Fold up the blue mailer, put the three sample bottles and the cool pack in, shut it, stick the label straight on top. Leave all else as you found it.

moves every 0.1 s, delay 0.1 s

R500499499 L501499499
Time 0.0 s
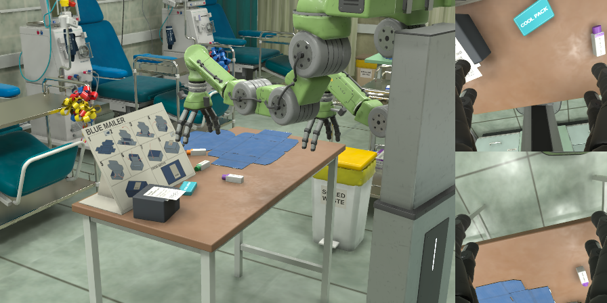C518 R582650734500600500430500429126t518426647i518574647m482574647r482426647e622614673 L476638715500600500570500572126t518574647i518426647m482426647r482574647e519591652

B500502500
B498506498
B497511496
R500499497 B495517494
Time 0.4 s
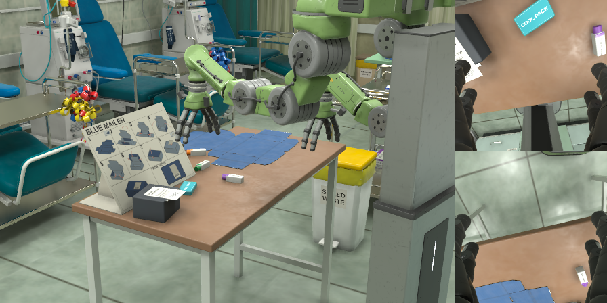C518 R582651733500600499430500429126t518426647i518574647m482574647r482426647e622614672 L476638715500600500570500571126t518574647i518426647m482426647r482574647e518591652

B494524493
B492530491
B490535490
B489539488
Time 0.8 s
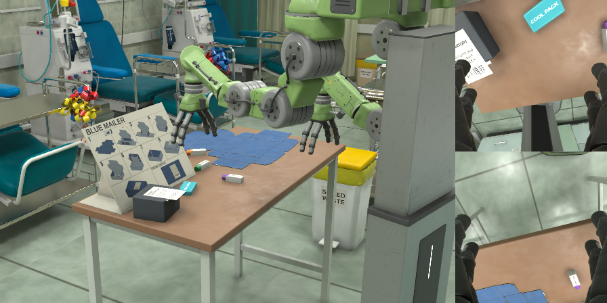C518 R579650723500600500428500431126t518426647i518574647m482574647r482426647e618614663 L472638707500600500572500570126t518574647i518426647m482426647r482574647e514591645

L500499498 B488544486
B487549485
B486553484
B485557482
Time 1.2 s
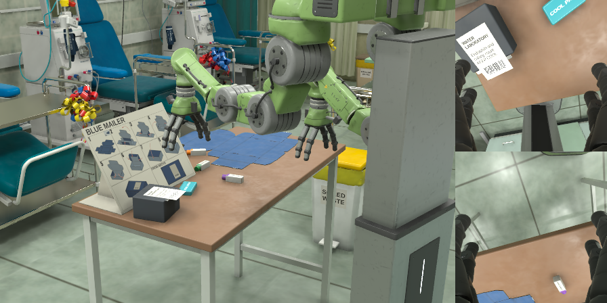C518 R573651707500600499425500434126t518426647i518574647m482574647r482426647e610614646 L466638695500600500575500567126t518574647i518426647m482426647r482574647e506591632

B485560481
B484564481
B483566480
B482569479
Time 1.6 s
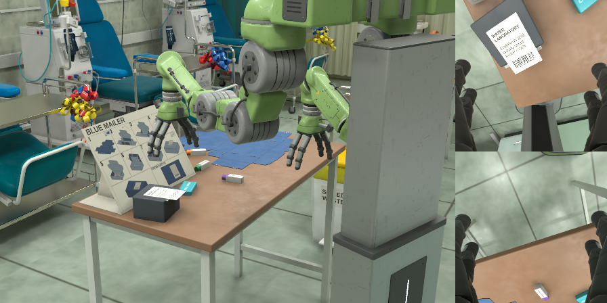C518 R564650685500600500422500438126t518426647i518574647m482574647r482426647e598614623 L457638679500600500578500562126t518574647i518426647m482426647r482574647e493591614

B482570478
B482570478
B481570479
B481571479
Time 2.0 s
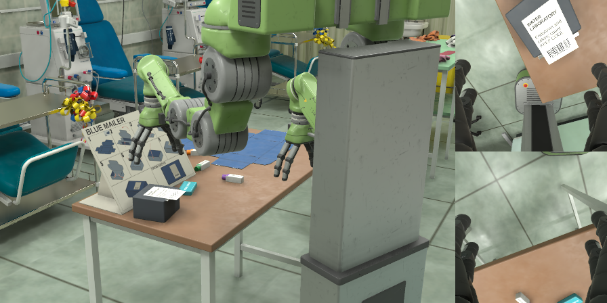C518 R553650660500600500418500443126t518426647i518574647m482574647r482426647e583614597 L445638662500600500582500557126t518574647i518426647m482426647r482574647e477591595

B482571478
B483569478
B482569479
B482567480
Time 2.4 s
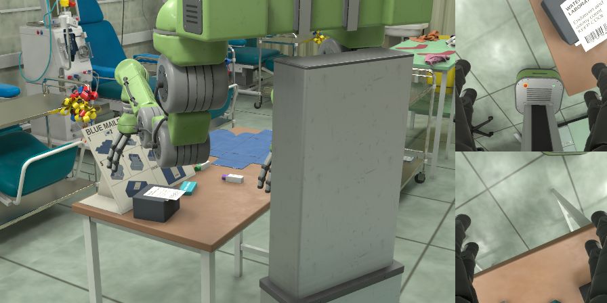C518 R540650637500600500414500449126t518426647i518574647m482574647r482426647e566614571 L432638645500600500586500552126t518574647i518426647m482426647r482574647e460591577

B483565480
B485561481
B485558482
B486554483
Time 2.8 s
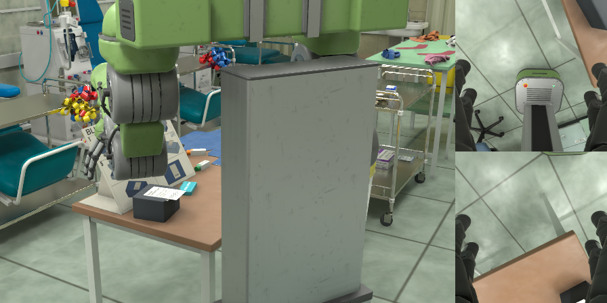C518 R526650616500600500411500454126t518426647i518574647m482574647r482426647e548614549 L419637631500600500588500547126t518574647i518426647m482426647r482574647e443591560

B487549485
B488545486
B489541488
B490536489
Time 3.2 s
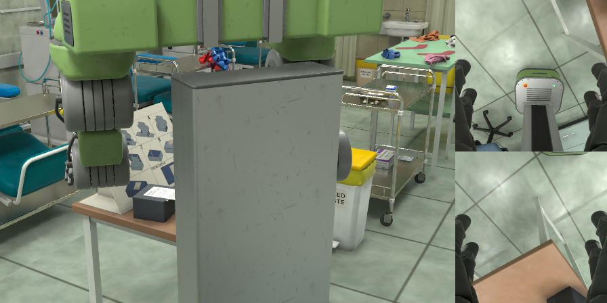C518 R515650601500600500409500458126t518426647i518574647m482574647r482426647e534614532 L409638621500600500590500543126t518574647i518426647m482426647r482574647e430591549

B492530491
B493525492
B495519494
B496513496
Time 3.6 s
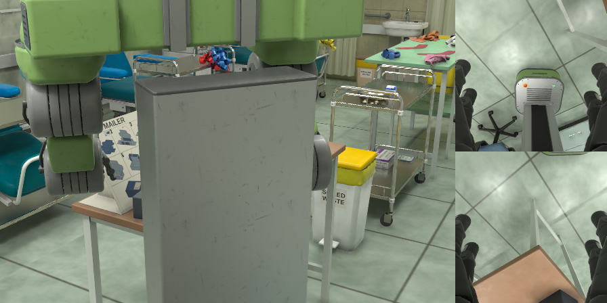C518 R508650592500600500408500460126t518426647i518574647m482574647r482426647e524614522 L403638614500600500592500540126t518574647i518426647m482426647r482574647e421591541

B498507498
hold
hold
hold
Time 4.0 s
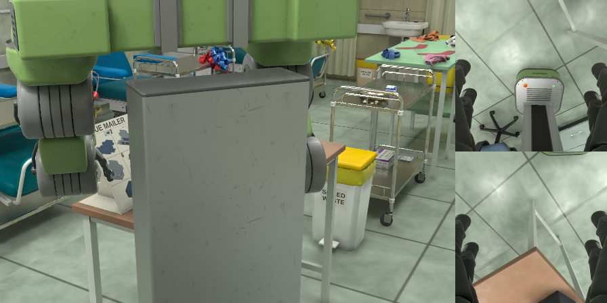C518 R507650590500600500408500461126t518426647i518574647m482574647r482426647e522614520 L402638613500600500592500540126t518574647i518426647m482426647r482574647e418591539

B501502499
B502505498
B504508496
B505511494
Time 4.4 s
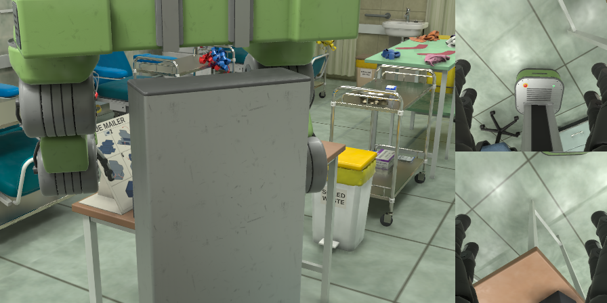C518 R507650591500600500408500461126t518426647i518574647m482574647r482426647e521614519 L402637614500600500592500539126t518574647i518426647m482426647r482574647e417591540

B507515492
B509518490
B511521488
B513524487
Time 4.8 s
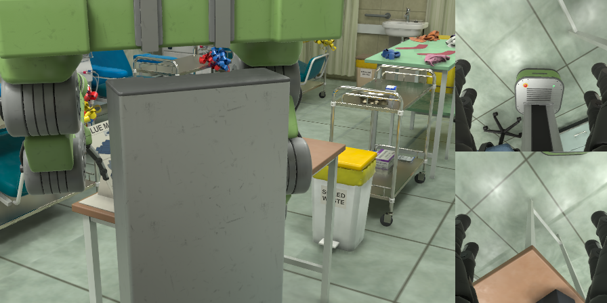C518 R502650590500600500407500463126t518426647i518574647m482574647r482426647e515614519 L398638616500600500593500537126t518574647i518426647m482426647r482574647e412591542

B515527485
B516530483
B517533481
B519537480
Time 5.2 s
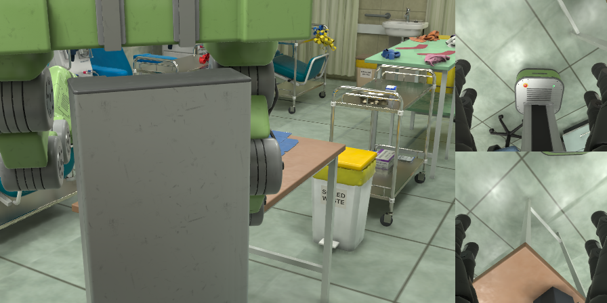C518 R494650591500600500405500468126t518426647i518574647m482574647r482426647e504614519 L391638622500600500595500533126t518574647i518426647m482426647r482574647e402591546

B520539479
B522542477
B524544475
B525547474
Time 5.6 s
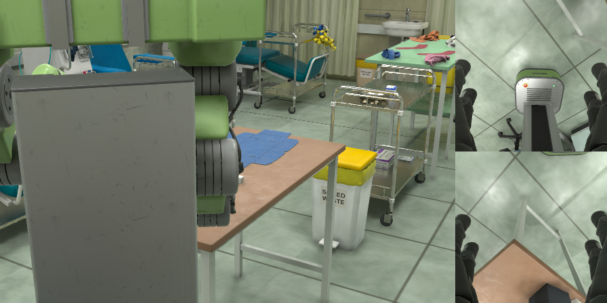C518 R482650591500600500403500474126t518426647i518574647m482574647r482426647e488614519 L381637629500600500596500526126t518574647i518426647m482426647r482574647e388591553

B526549473
B527551472
B529553470
B530556469
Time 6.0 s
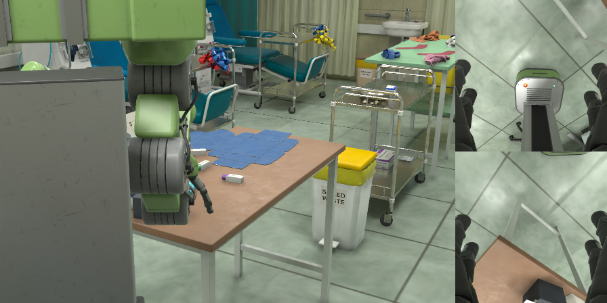C518 R467650594500600500402500482126t518426647i518574647m482574647r482426647e468614521 L370638639500600500598500518126t518574647i518426647m482426647r482574647e371591562

B531558468
B532559468
B533560466
B534562465
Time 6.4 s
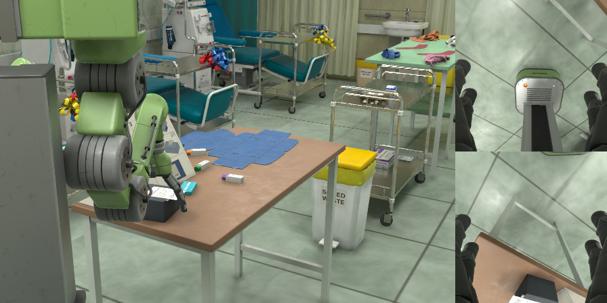C518 R450650598500600500400500491126t518426647i518574647m482574647r482426647e445614525 L358638653500600500600500509126t518574647i518426647m482426647r482574647e352591576

B534563465
B535564464
B536566463
B536566463
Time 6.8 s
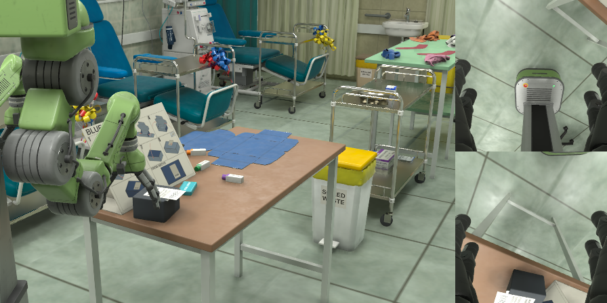C518 R433650604500600500400500502126t518426647i518574647m482574647r482426647e419614532 L346638669500600500600500498126t518574647i518426647m482426647r482574647e332591592

B537567463
B537568462
B537568462
B537568462
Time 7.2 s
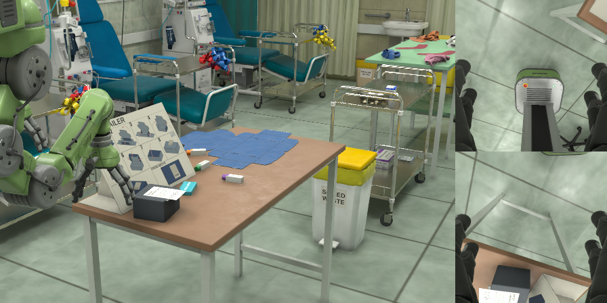C518 R414650613500600500401500513126t518426647i518574647m482574647r482426647e393614543 L336638687500600500599500487126t518574647i518426647m482426647r482574647e314591612

B538568462
B538569462
B537568462
B537567462
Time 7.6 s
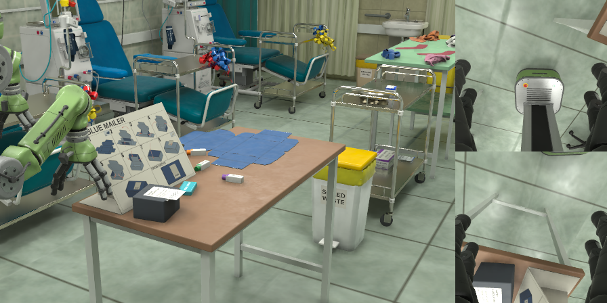C518 R397650624500600500403500525126t518426647i518574647m482574647r482426647e368614557 L327638706500600500597500476126t518574647i518426647m482426647r482574647e297591635

B537567463
B536566463
B535565464
B535564464
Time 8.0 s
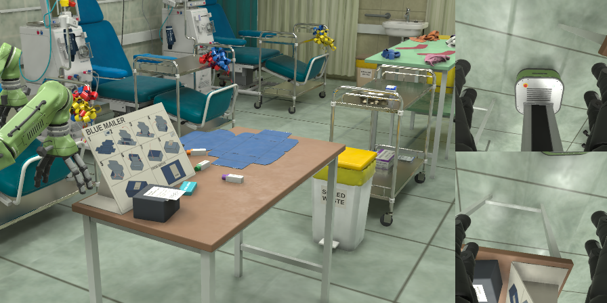C518 R381650636500600500406500535126t518426647i518574647m482574647r482426647e345614573 L321638726500600500594500465126t518574647i518426647m482426647r482574647e283591658

B535564465
B534562465
B532559467
B531558468
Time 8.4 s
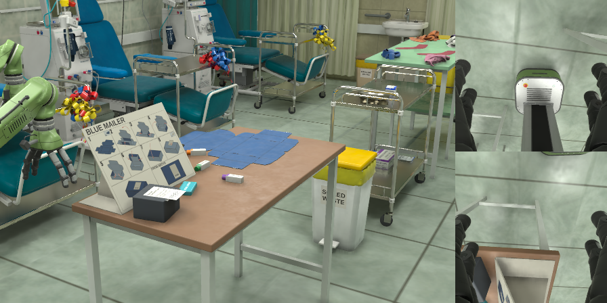C518 R368650650500600500411500545126t518426647i518574647m482574647r482426647e325614591 L318638745500600500590500456126t518574647i518426647m482426647r482574647e273591682

B531557468
B530555469
B528552471
B526550473
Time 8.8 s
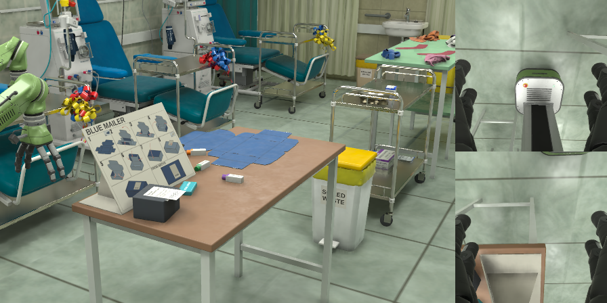C518 R358650663500600500415500553126t518426647i518574647m482574647r482426647e309614608 L316638762500600500585500448126t518574647i518426647m482426647r482574647e266591704

B525548473
B525546474
B523543476
B521540478
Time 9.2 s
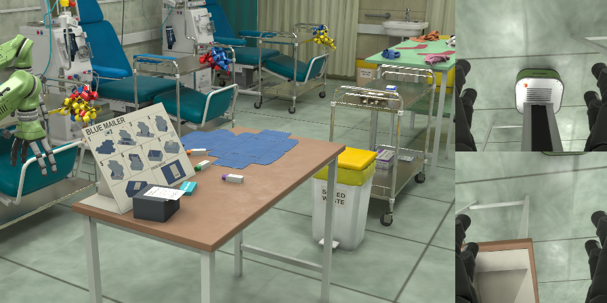C518 R350650674500600500420500559126t518426647i518574647m482574647r482426647e297614624 L316638777500600500581500441126t518574647i518426647m482426647r482574647e261591723

B520538479
B519535481
B517532482
B515529484
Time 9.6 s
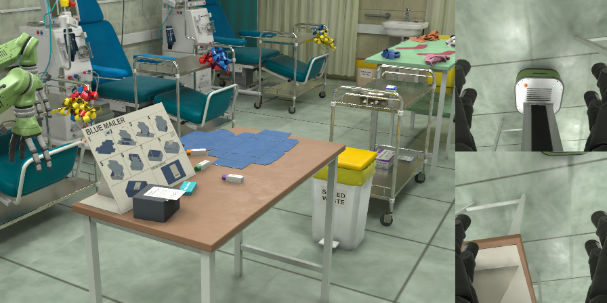C518 R344650684500600500423500564126t518426647i518574647m482574647r482426647e288614637 L317638788500600500577500436126t518574647i518426647m482426647r482574647e258591738

B513526486
B512523488
B510519489
B508516491
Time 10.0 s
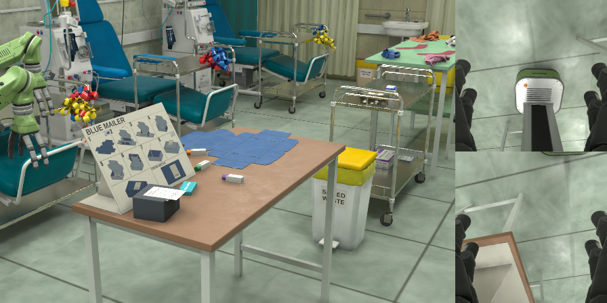C518 R341650690500600500426500567126t518426647i518574647m482574647r482426647e282614647 L318638796500600500574500433126t518574647i518426647m482426647r482574647e257591749

B506513493
B505510495
B504506496
hold
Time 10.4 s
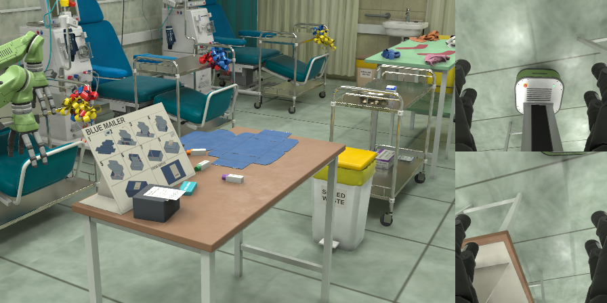C518 R339650694500600500427500569126t518426647i518574647m482574647r482426647e280614652 L318638799500600500573500432126t518574647i518426647m482426647r482574647e257591755

B501502499
B502503498
B505506496
B508509494
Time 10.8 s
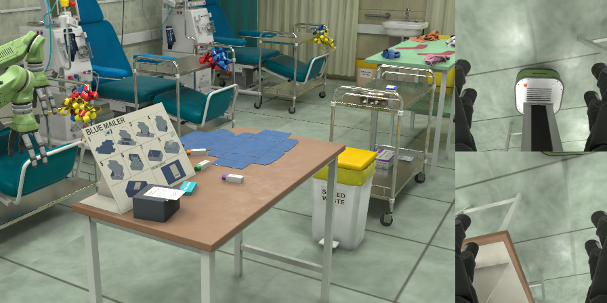C518 R339650694500600500428500569126t518426647i518574647m482574647r482426647e279614653 L319637799500600500573500431126t518574647i518426647m482426647r482574647e257591756

B510512492
B513514491
B515517489
B517520487
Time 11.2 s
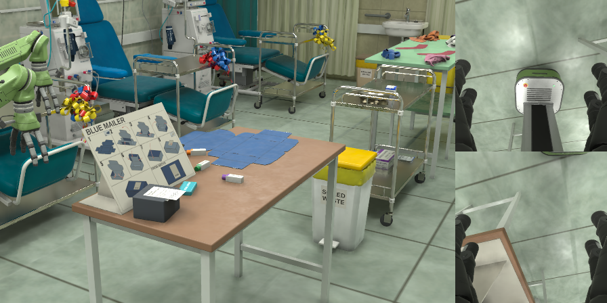C518 R339650699500600500429500571126t518426647i518574647m482574647r482426647e279614658 L321638805500600500571500430126t518574647i518426647m482426647r482574647e258591761

B519522485
B522524484
B524526482
B526529480
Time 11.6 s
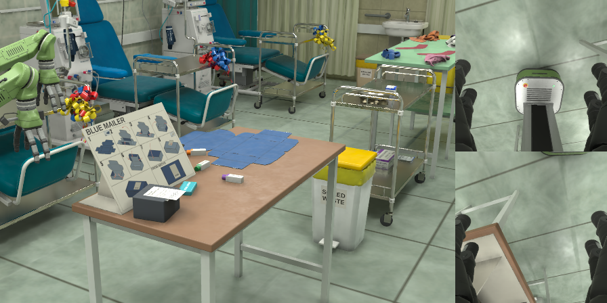C518 R339650706500600500433500574126t518426647i518574647m482574647r482426647e277614668 L326637813500600500568500426126t518574647i518426647m482426647r482574647e261591772

B528532478
B530534477
B533536476
B535538475
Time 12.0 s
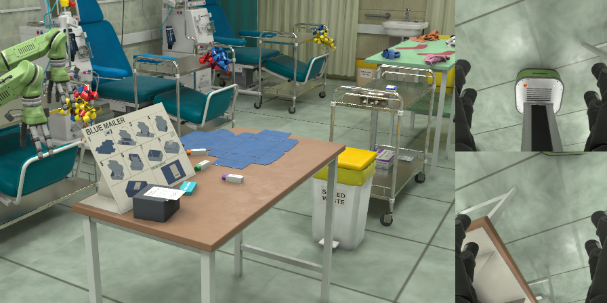C518 R340650717500600500438500578126t518426647i518574647m482574647r482426647e275614682 L334638825500600500563500422126t518574647i518426647m482426647r482574647e266591787

B536539473
B538541472
B540543470
B542545469
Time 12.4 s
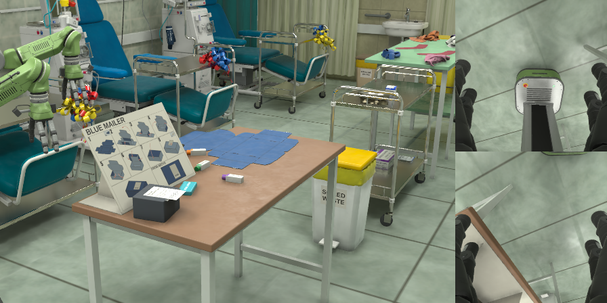C518 R342650731500600500444500583126t518426647i518574647m482574647r482426647e275614701 L345638839500600500556500417126t518574647i518426647m482426647r482574647e274591807

B543547468
B544549467
B545550466
B547551465
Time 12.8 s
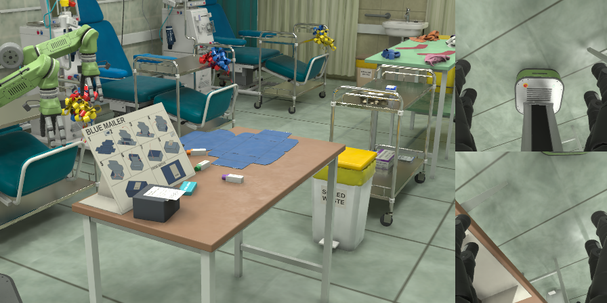C518 R346650747500600500452500588126t518426647i518574647m482574647r482426647e276614724 L359638854500600500548500412126t518574647i518426647m482426647r482574647e286591829

B549552464
B549552464
B550554463
B551555462
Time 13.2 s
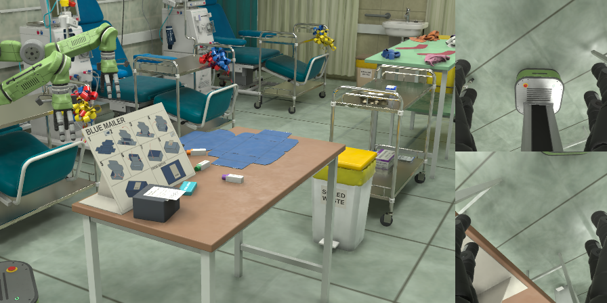C518 R352650764500600500462500593126t518426647i518574647m482574647r482426647e280614748 L377638869500600500538500408126t518574647i518426647m482426647r482574647e301591851

B551555462
B552556462
B553557461
B553557461
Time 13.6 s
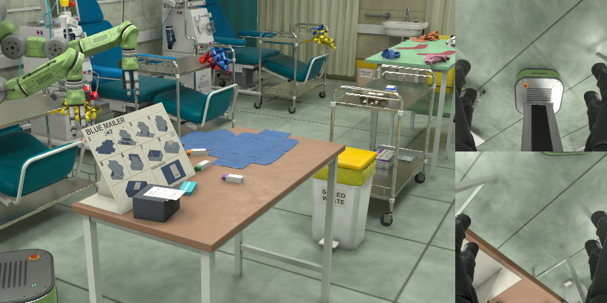C518 R360650782500600500473500596126t518426647i518574647m482574647r482426647e287614774 L397637883500600500527500404126t518574647i518426647m482426647r482574647e319591874

B552556461
B553557461
B553557461
B553557461
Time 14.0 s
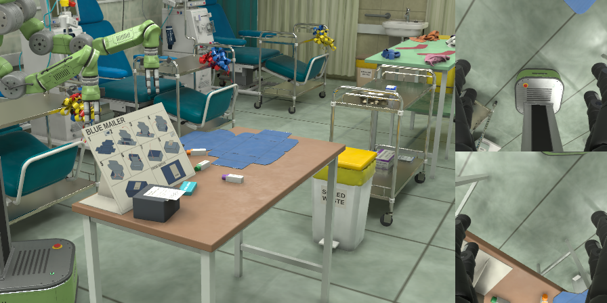C518 R371650799500600500484500599126t518426647i518574647m482574647r482426647e298614799 L419638895500600500516500401126t518574647i518426647m482426647r482574647e341591895

B553557461
B552556461
B552556461
B552555462
